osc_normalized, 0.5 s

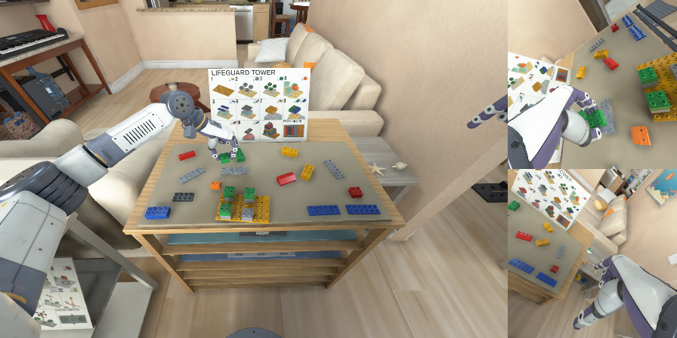R 391 -420 328, 0 0 -100, 100 0 0, 72, tips 15 -12 123, 15 105 124, 6 44 74, -10 40 66, -21 39 60. L 622 101 95, 1 0 -100, -32 95 0, 28, tips 15 -25 124, 24 -67 126, 6 -68 125, -10 -41 58, -22 -41 52. Base. Head 0 45. Camera 131 0 521, 71 0 -71, 0 -100 0

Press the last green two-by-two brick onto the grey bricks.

[0.000, 0.000, 0.000, 0.000, 0.000, 0.000, -0.49, 0.000, 0.000, 0.000, 0.000, 0.000, 0.000, 0.000, 0.000, 0.000, 0.000, 0.000, 0.000, 0.000, 0.000, 0.000, -0.792, -0.342, 0.010, -0.011, 0.004, -0.423, 0.73, 0.000, 0.000, 0.000, 0.000, 0.000, 0.000, 0.000, 0.000, 0.000, 0.000, 0.000, 0.000, 0.000, 0.000, 0.000, 0.000, 0.000, 0.000, 0.000, 0.000]
